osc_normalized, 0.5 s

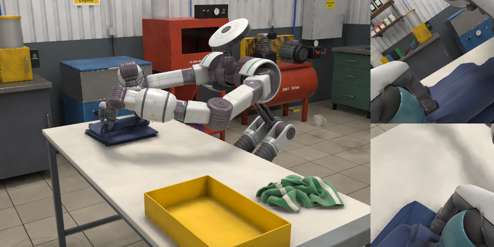R 727 -20 91, 2 -33 -95, -8 94 -33, 3, tips 21 46 153, 28 70 155, 6 71 154. L 903 -11 90, 2 -33 -94, -8 94 -33, 3, tips 23 -39 154, 33 -63 155, 7 -62 155. Base. Camera 1580 1805 658, -50 -81 -29, -85 53 -1

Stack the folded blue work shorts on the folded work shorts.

[-0.005, 0.139, -0.152, -0.093, -0.007, -0.004, 1.00, 0.000, 0.000, 0.000, 0.000, 0.000, 0.000, 0.000, 0.000, 0.000, -0.001, 0.143, -0.154, -0.092, 0.001, 0.003, 1.00, 0.000, 0.000, 0.000, 0.000, 0.000, 0.000, 0.000, 0.000, 0.000, 0.000, 0.000, 0.000]
